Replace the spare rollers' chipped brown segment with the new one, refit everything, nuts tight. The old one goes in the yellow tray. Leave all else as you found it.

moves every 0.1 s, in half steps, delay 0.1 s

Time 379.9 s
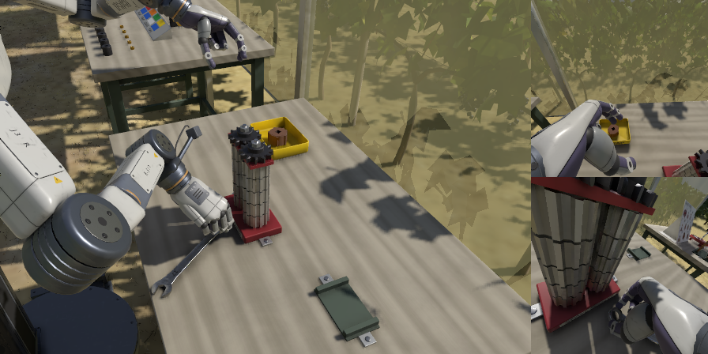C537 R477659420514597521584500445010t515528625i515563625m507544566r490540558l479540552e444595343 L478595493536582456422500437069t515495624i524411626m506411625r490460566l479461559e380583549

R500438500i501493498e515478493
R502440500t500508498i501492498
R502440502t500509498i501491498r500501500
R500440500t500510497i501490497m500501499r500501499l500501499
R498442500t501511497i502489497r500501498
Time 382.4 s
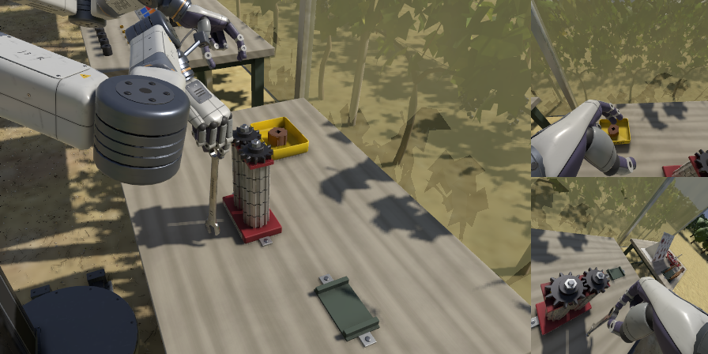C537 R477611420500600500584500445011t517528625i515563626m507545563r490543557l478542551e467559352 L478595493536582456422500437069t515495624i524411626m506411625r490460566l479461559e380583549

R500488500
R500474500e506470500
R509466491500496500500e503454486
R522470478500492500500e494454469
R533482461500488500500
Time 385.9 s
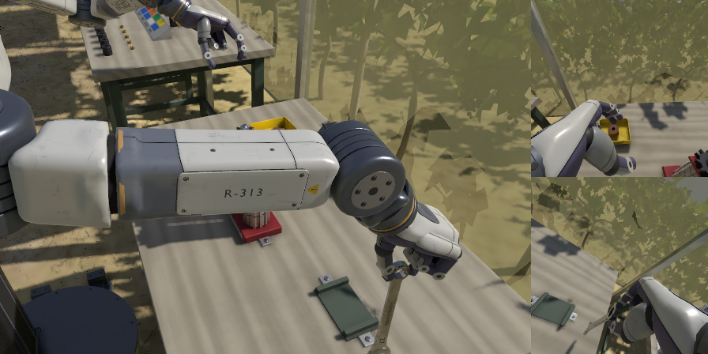C537 R548607343500600500596500529010t516528624i515563626m507545563r490543557l478542551e445546317 L478595493536582456422500437069t515495624i524411626m506411625r490460566l479461559e380583549

R546508449498484500500
R540514457498486500500
R531522466498488498500
R518528479
R507530491
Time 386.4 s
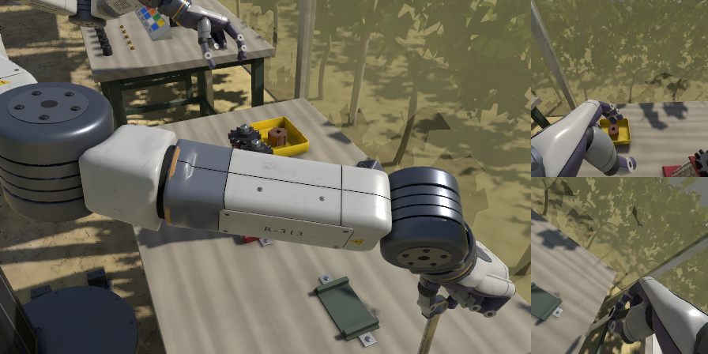C537 R558611333500600500592500540010t516528624i515563626m507545563r490543557l478542551e456551329 L478595493536582456422500437069t515495624i524411626m506411625r490460566l479461559e380583549

R495526510500500500500
R488520525
R481514541
R478510548
R478508550
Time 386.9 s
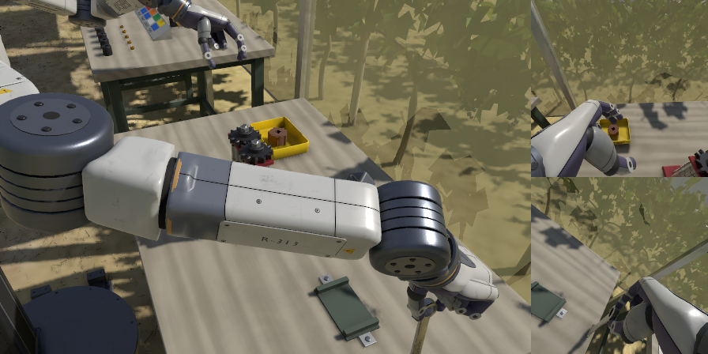C537 R556616338500600500592500540010t516528624i515563626m507545563r490543557l478542551e455554329 L478595493536582456422500437069t515495624i524411626m506411625r490460566l479461559e380583549

R478508550e485486481
R478508552t501508498i501490497l500500499
R478508550t501505499i501493498
R483506535t501504499i501494498m500499502r500500501l501499501
R493502515t501506499i501493498m500499503r500499502l501499502
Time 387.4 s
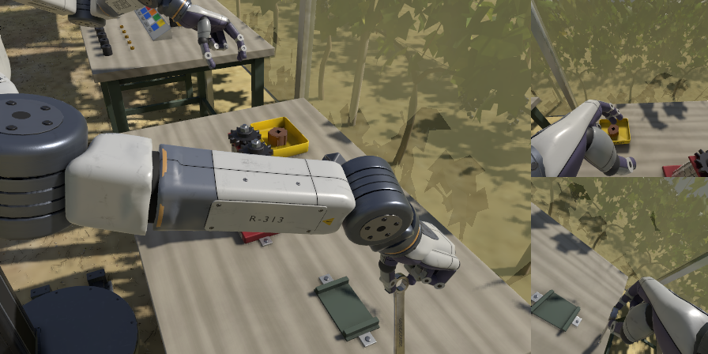C537 R550619351500600500592500540011t516527625i515563626m507545563r490543556l478542551e451551324 L478595493536582456422500437069t515495624i524411626m506411625r490460566l479461559e380583549

Rt500508498
Rt500509498i501492498m500500501
R500500500t500510498i501491498m500500499r500501499
R497502508t501511498i502489497m500501498r500501498l500501499
R490508525
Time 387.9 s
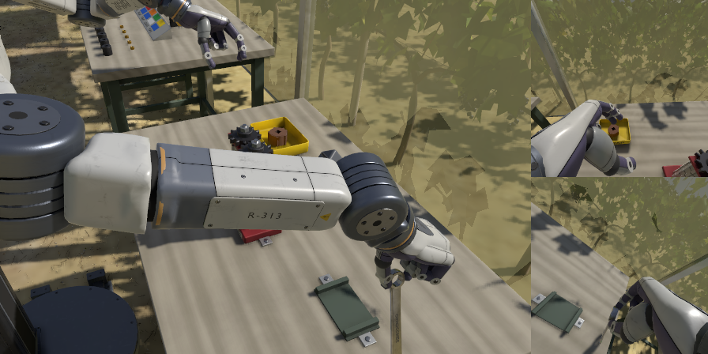C537 R550619352500600500592500540010t516528625i515563626m507544565r490542558l479541553e451551323 L478595493536582456422500437069t515495624i524411626m506411625r490460566l479461559e380583549

R483512541
R478516548m500500499l500500499
R478518548t500507498i501492497
R478522548t500504499i500494498m500500501l500500501
R478524548t500506498m500499502r500499501l501499502
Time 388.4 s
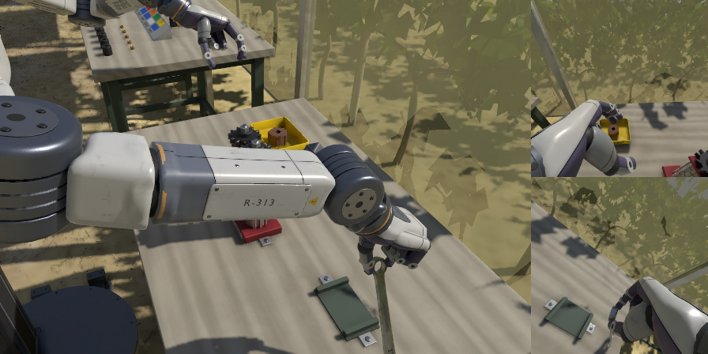C537 R545623363500600500592500540011t516527625i515562625m507545563r490543557l478542551e450551323 L478595493536582456422500437069t515495624i524411626m506411625r490460566l479461559e380583549

R480526547t501508498i501493498r500499502
R480528545t501509498i501492498r500500501
R483530543t501510498i501491498e507502509
R483532543i502490497m500501499r500501498l500501499
R483532541t501511498i502489497
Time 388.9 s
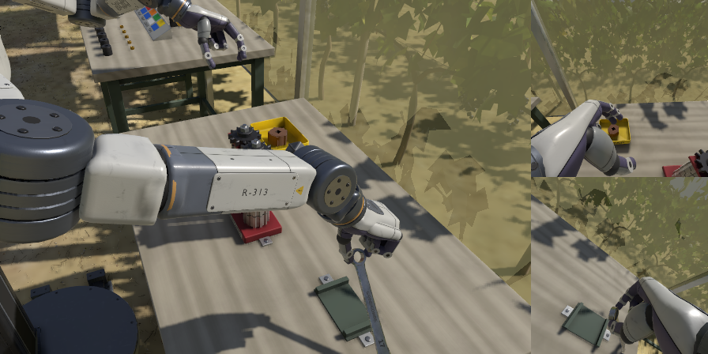C537 R541630373500600500592500540010t516528625i515563626m507544565r490542558l479541553e451552324 L478595493536582456422500437069t515495624i524411626m506411625r490460566l479461559e380583549

R483534539m500501498l500501498
R485536533
R486536531
R487536531
R488534527
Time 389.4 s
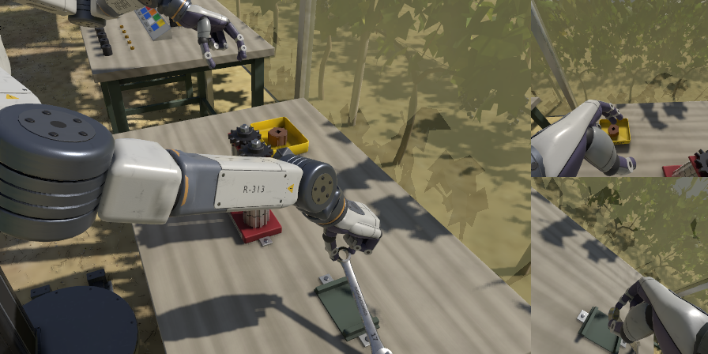C537 R537638382500600500592500540011t516528625i516563625m507545563r490543556l478542551e454555327 L478595493536582456422500437069t515495624i524411626m506411625r490460566l479461559e380583549

R490534525
R490534523
R490532521
R490532519
R493532515
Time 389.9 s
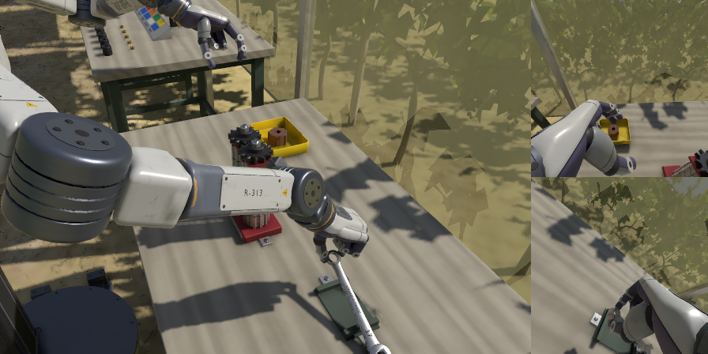C537 R534647388500600500592500540011t516528625i516563625m507545563r490543556l478542551e455559331 L478595493536582456422500437069t515495624i524411626m506411625r490460566l479461559e380583549

R495530516
R495530514e507512515
R495528512t501507498i501492498e505510512
R493528511t501505499i500495499m500500501r500500501l500500501e505512512
R493526511m500499503r500499502l501499502
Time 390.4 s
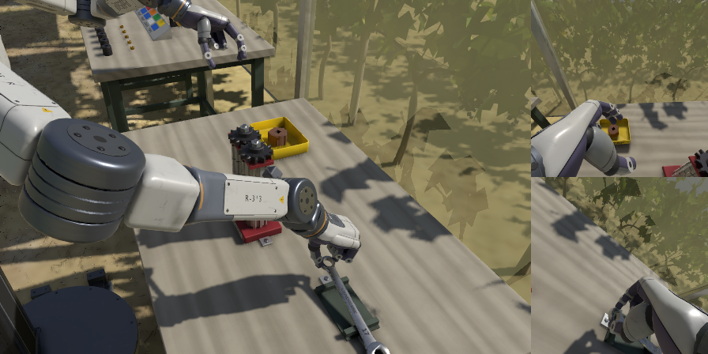C537 R533654391500600500592500540011t516528625i516563626m507545563r490543556l478542551e457563334 L478595493536582456422500437069t515495624i524411626m506411625r490460566l479461559e380583549

R495524510m499499504r500499503l501499503
R497522510
R497522510
R495520508
hold
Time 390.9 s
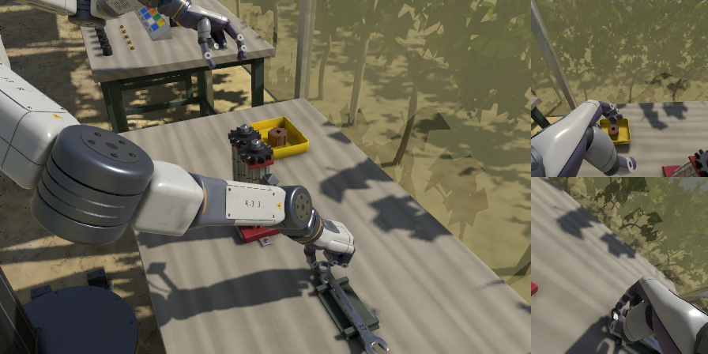C537 R531661394500600500592500540011t516528625i515563626m506544566r490542559l479541554e458567338 L478595493536582456422500437069t515495624i524411626m506411625r490460566l479461559e380583549

hold
Ri501493498m500500501
Rt501507498i501492497
Ri501493498m501500500
Rt500503500i500497500m500500499
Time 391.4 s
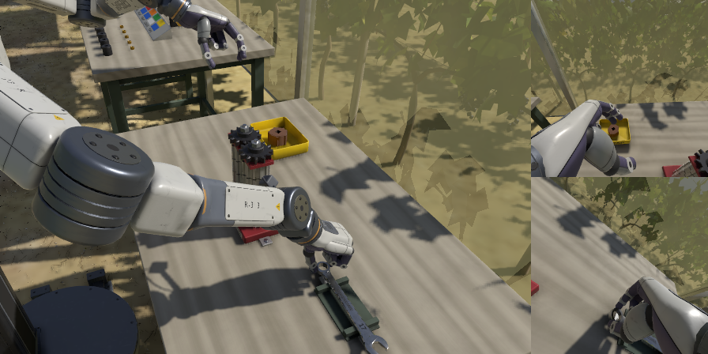C537 R531661394500600500592500540010t516528625i515563625m506544567r490542559l479541554e458567338 L478595493536582456422500437069t515495624i524411626m506411625r490460566l479461559e380583549

R500500500t500499500i500501500
Rt500497500i500503500m499500500
R502500500t500495500i500505500
R502498500t500489500i500513500m500500502r500500502l500500502
R500496500t500498500i500504500m500500505l500498503
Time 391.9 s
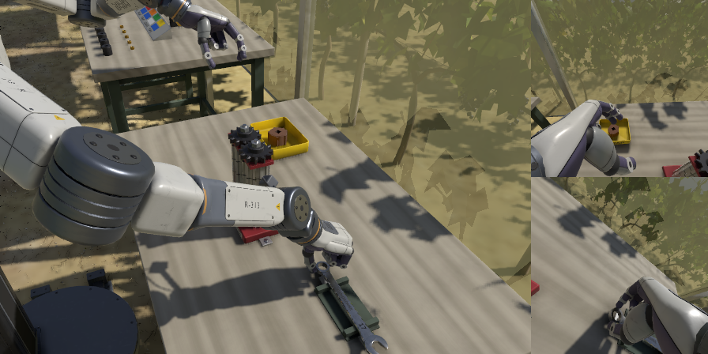C537 R531661394500600500592500540019t516522625i515569626m506544567r490542560l479541554e458567338 L478595493536582456422500437069t515495624i524411626m506411625r490460566l479461559e380583549

R500474500t500490500i500512500m500500505
R498444500t500481500i500520500m500500505r500500502l501499503
R490418499t500470499i500530499m500500502l500500502
R476410498t499475498i500524498m500500502r500500502
R468406499i500513497m500500502r500500502l500500502e479452456
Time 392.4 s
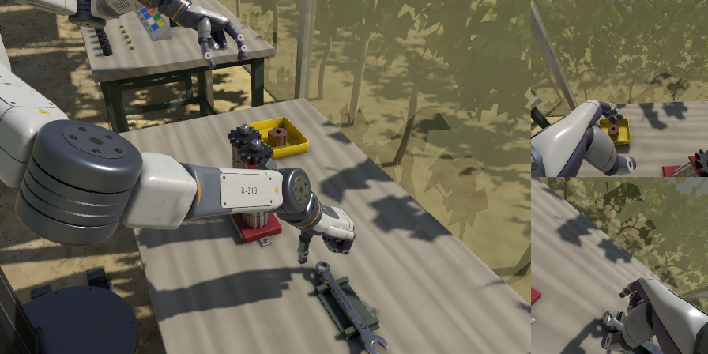C537 R529647394500600500592500540064t515493624i515602625m506543573r490542563l478539558e455561331 L478595493536582456422500437069t515495624i524411626m506411625r490460566l479461559e380583549

R464406499
R464406499
R464408499i500501500r500499501
R466416499
R470428500500498502500
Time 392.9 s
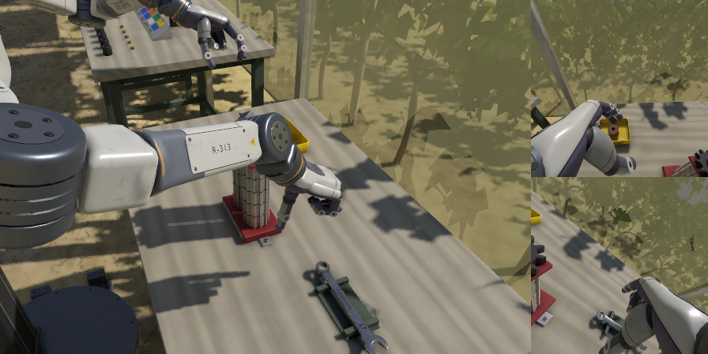C537 R521626394500600500592499540071t515488623i515606623m506543574r490541565l479539560e450553323 L478595493536582456422500437069t515495624i524411626m506411625r490460566l479461559e380583549

R480454498r500499501
hold
hold
R502502500500500500500
hold
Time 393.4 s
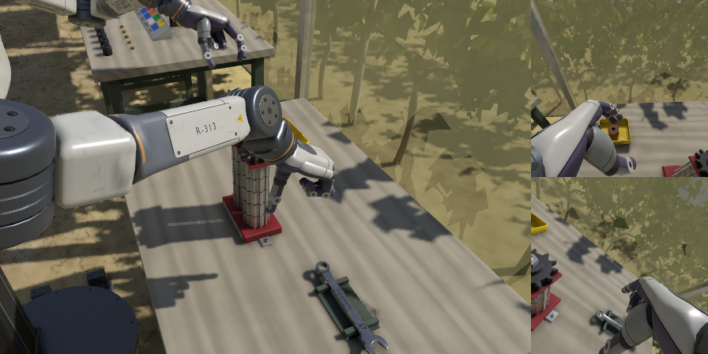C537 R518618393500600500591500541071t515488623i515606624m506543574r490540566l479539560e447550319 L478595493536582456422500437069t515495624i524411626m506411625r490460566l479461559e380583549

hold
hold
hold
hold
hold
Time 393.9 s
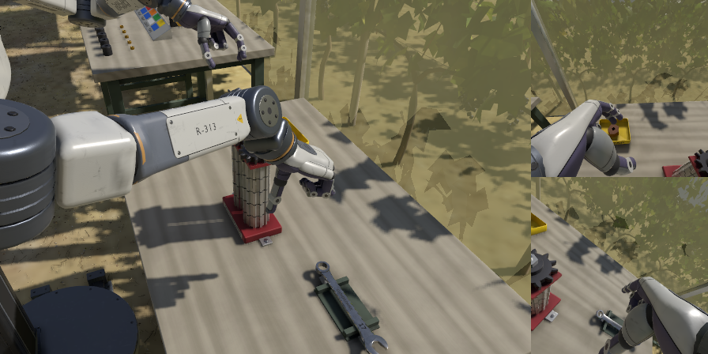C537 R518618394500600500591500541071t515488623i515606624m506543574r490540566l479539560e447550319 L478595493536582456422500437069t515495624i524411626m506411625r490460566l479461559e380583549

hold
hold
hold
hold
hold
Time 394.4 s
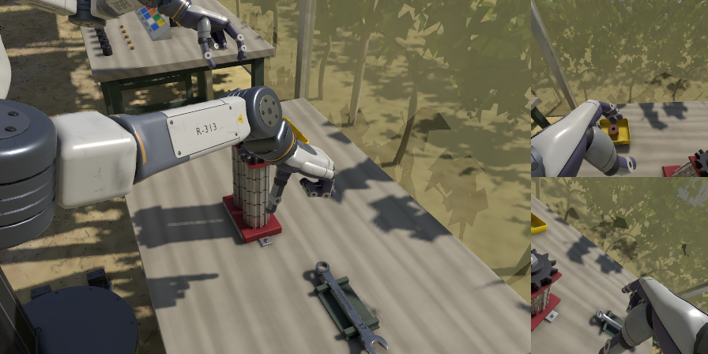C537 R518618394500600500591500541071t515488623i515606624m506543574r490540566l479539560e447550319 L478595493536582456422500437069t515495624i524411626m506411625r490460566l479461559e380583549

done
